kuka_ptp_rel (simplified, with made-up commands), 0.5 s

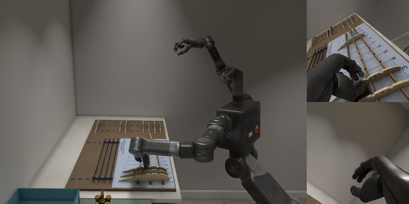R joints 133 21 -56 77 -93 61 -156, 476 46 598, 46 54 -71, 46 54 71, 14, tips 15 32 125, 23 62 125, 7 61 125, -10 40 66, -22 40 59. L joints 90 109 -87 83 137 -84 -73, 276 564 60, -8 -20 -98, -68 73 -10, 14, tips 16 -32 124, 25 -62 126, 6 -61 126, -10 -40 62, -21 -39 56. Torso joints 195. Base. Camera -537 1525 820, 60 -74 -31, -77 -64 4

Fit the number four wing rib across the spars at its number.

R: GRIP(14.5)
L: PTP_REL {A1 -1.69, A2 -3.81, A3 9.10, A4 11.05, A5 -6.68, A6 14.33, A7 27.25}
L: GRIP(14.4)
L: SET_thumb({thumb_x -1.1, thumb_y -0.3, thumb_z -0.1})
L: SET_index({index_x -0.9, index_y 0.0, index_z -0.2})
L: SET_ring({ring_x 0.1, ring_y -1.1, ring_z 2.4})
L: SET_little({little_x -0.3, little_y 0.0, little_z 2.1})
